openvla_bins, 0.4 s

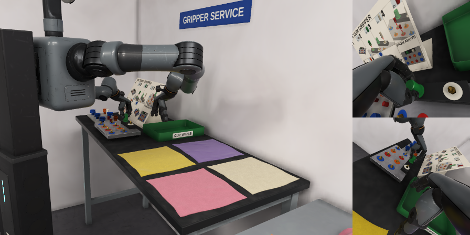R -80 -6 1305, -5 97 24, -53 -23 82, 96, tips 17 -13 122, 29 106 123, 6 107 125, -18 107 121. L -297 -12 1552, 0 96 28, -47 25 -85, 18, tips 16 -29 123, 25 -65 124, 6 -64 124, -14 -43 56. Base. Camera 452, 4 -97 -24

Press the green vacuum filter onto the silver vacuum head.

128 128 128 128 128 128 255 128 128 128 128 128 128 128 128 128 128 128 128 128 124 127 128 128 128 10 128 128 128 128 128 128 128 128 128 128 128 128 128 128 128
